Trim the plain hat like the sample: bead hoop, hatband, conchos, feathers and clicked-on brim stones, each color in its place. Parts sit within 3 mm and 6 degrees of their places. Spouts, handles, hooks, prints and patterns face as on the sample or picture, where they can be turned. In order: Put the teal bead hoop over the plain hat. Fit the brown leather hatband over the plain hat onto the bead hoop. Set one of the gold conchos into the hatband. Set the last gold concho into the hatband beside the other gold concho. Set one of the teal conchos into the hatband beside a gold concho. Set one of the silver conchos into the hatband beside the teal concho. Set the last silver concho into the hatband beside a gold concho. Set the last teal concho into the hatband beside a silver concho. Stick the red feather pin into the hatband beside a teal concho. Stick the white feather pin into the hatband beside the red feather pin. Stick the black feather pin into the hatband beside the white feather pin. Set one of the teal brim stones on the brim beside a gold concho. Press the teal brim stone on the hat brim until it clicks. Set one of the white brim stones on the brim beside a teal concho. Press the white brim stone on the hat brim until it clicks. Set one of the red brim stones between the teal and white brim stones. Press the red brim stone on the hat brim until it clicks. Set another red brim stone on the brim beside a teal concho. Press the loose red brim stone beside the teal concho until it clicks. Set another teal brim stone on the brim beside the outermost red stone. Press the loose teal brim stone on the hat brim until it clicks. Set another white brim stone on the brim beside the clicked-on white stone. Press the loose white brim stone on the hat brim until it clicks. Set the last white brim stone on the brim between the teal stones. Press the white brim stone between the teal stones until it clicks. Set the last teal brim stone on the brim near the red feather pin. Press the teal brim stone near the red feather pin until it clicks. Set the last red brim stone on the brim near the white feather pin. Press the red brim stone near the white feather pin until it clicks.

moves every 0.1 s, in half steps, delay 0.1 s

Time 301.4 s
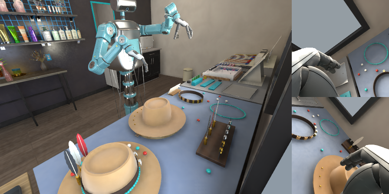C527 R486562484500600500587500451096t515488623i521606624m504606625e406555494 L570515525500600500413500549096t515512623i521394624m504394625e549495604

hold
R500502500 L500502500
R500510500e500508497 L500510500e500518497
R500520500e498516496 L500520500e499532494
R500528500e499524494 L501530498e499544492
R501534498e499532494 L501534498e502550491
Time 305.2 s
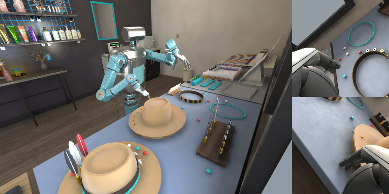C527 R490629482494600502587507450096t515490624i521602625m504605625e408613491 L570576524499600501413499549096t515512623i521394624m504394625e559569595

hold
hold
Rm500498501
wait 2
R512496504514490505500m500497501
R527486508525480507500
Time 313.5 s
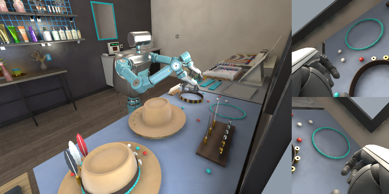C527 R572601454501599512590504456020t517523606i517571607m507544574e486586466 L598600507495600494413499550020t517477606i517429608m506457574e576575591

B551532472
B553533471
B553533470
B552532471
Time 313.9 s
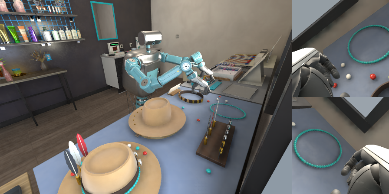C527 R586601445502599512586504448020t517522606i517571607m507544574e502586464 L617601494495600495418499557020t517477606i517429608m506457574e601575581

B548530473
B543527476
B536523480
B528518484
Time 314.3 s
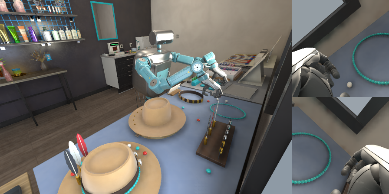C527 R599601434503599512581505441020t517522606i517571607m507544574e516585460 L634601481494600496423498564020t517477606i517429608m506457574e625575568

B519512489
B509506495
hold
hold
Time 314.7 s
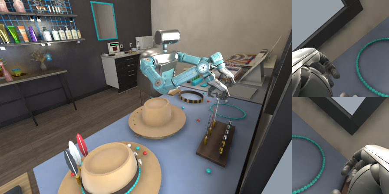C527 R604601429503599511579505438020t517522606i517571607m507544574e522585458 L641601474494600496426498567020t517477606i517429608m506457574e635575562

hold
hold
hold
hold
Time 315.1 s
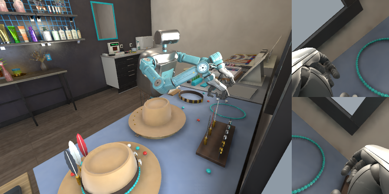C527 R604601429503599511579504438020t517522606i517571607m507544574e522585458 L640601475494600496426499567020t517477606i517429608m506457574e635575563

R508514496 L506514495
R517530491 L514530485499500502500
R529552482498502499500 L525550474498498503500
R537564475 L533564467496498502500
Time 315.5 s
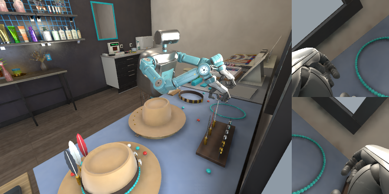C527 R606605427503599511579504438020t517522606i517571607m507544574e523586459 L642605473493600495426498567020t517477606i517429608m506457574e634576562

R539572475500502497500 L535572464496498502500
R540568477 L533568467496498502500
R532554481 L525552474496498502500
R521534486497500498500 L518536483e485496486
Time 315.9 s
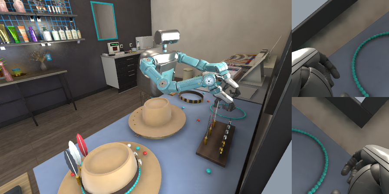C527 R615619422505599511578504437020t517522606i517571607m507544574e530589463 L649619465491599493424498566020t517477606i517429608m506457574e630580558

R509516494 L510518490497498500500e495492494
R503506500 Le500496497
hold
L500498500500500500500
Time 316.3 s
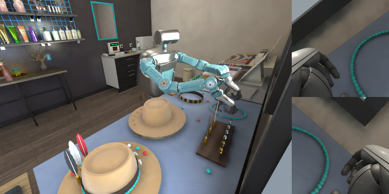C527 R617623421506599510578502437020t517522606i517571607m507544574e532589464 L651623464491599492424498565020t517477606i517429608m506457574e627579556

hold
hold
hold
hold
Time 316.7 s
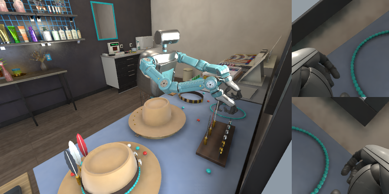C527 R617623421506599510578502437020t517522606i517571607m507544574e532589464 L651622464491599492424498565020t517477606i517429608m506457574e627579556

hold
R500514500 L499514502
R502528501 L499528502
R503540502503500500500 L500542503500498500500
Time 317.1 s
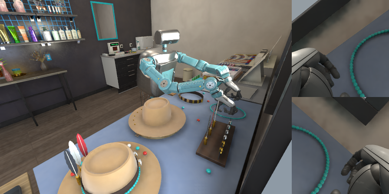C527 R617625421506599510578502437020t517522606i517571607m507544574e532589464 L650624464491599492424498565020t517477606i517429608m506457574e627580557

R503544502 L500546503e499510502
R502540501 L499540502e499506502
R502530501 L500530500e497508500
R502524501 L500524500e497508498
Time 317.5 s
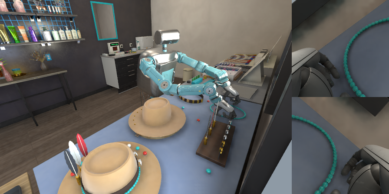C527 R617633422506599511578502437020t517522606i517571607m507544574e533592466 L650633464491599492423498564020t517477606i517429608m506457574e627582557

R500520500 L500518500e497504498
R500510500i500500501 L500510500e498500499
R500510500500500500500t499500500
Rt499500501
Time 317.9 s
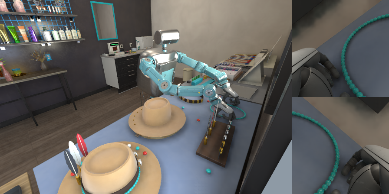C527 R617635422507599511578502437020t517522606i517571607m507544574e533593467 L651635464491599491423499564019t517477606i517429607m506457574e626583557

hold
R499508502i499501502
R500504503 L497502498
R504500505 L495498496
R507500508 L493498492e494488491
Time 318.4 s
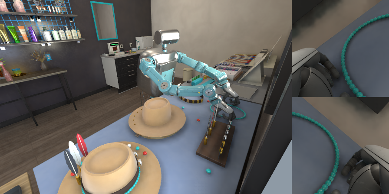C527 R617635422507599511578501437019t517523607i517571607m507544574e533593467 L651635464491599491423499564019t517477606i517429607m506457574e626583557

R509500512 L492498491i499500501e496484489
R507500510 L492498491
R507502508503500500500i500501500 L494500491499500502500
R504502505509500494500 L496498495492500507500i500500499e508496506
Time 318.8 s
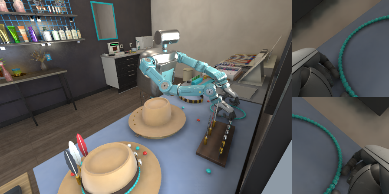C527 R619634423506599511578502437020t516523607i517571608m507544574e533594467 L649635462491599492423498564020t516477606i517429608m506457574e625581555

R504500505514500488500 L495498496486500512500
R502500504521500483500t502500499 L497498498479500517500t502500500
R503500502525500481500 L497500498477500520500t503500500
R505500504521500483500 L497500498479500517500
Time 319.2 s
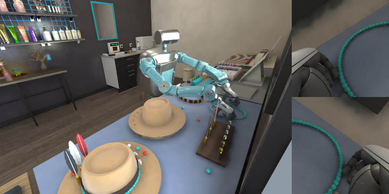C527 R619634424514597520578502437020t515523607i517572608m507544574e532594467 L649634462484597483423498564020t515477606i517429607m506457574e629582559

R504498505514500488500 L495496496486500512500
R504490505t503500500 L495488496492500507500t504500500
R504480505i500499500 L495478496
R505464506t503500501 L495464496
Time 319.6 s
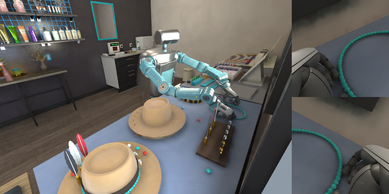C527 R619634424522593530578502437020t516523606i516572608m507544574e531595467 L648634462475593473423498564020t515477606i517428607m506457574e633585563

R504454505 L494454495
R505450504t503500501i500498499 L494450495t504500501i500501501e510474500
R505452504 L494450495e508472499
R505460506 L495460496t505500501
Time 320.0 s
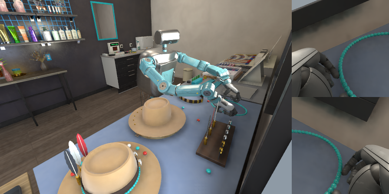C527 R619625424522593530578502437020t516523606i516572608m507544574e531592465 L648625462475593473423498564020t516477606i517428607m506457574e635581564

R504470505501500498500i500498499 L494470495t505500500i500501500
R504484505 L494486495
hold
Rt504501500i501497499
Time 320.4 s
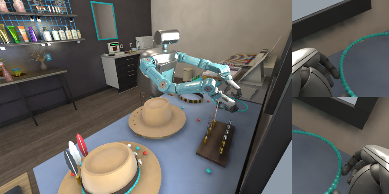C527 R619619424522593530577502437021t516522606i517572608m507544574e531590464 L649619462475593473423498564020t516478606i517429608m506457574e636578564

hold
R507496508 L495494496t505500500
R508488513 L497486500i500500499
R510476520500502500500t503501501 L501476506498502499500
R510460530498504499500 L505460514497506500500t505500501
